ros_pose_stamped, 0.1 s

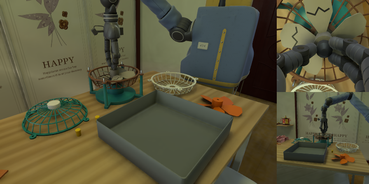R 719 -296 168, 0 0 -100, -57 -82 0, 19, tips 0 -21 177, 15 19 177, -15 20 178. Base. Camera 1295 236 384, -75 -51 -43, -56 83 -1
pose: {position: {x: 0.7187, y: -0.2959, z: 0.1682}, orientation: {x: 0.954, y: -0.300, z: 0.000, w: 0.001}}
gripper: {position: 0.0188}
thumb: {thumb_x: 0.0000, thumb_y: -0.0214, thumb_z: 0.1766}
index: {index_x: 0.0152, index_y: 0.0193, index_z: 0.1775}
middle: {middle_x: -0.0152, middle_y: 0.0204, middle_z: 0.1779}
base: {forward: 0.0000, left: 0.0000, turn_left: 0.000}

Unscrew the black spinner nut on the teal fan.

pose: {position: {x: 0.7169, y: -0.2958, z: 0.1686}, orientation: {x: 0.997, y: -0.073, z: -0.001, w: 0.001}}
gripper: {position: 0.0039}
thumb: {thumb_x: 0.0000, thumb_y: -0.0055, thumb_z: 0.1707}
index: {index_x: 0.0152, index_y: 0.0088, index_z: 0.1737}
middle: {middle_x: -0.0152, middle_y: 0.0094, middle_z: 0.1741}
